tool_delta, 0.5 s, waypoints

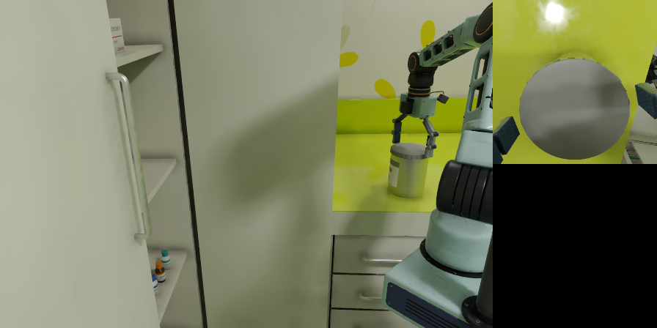R 523 455 1184, 0 100 1, 33 1 -95, 138. Camera 1559, -2 38 93, 100 4 0

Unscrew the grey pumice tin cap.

R500500501500500500448
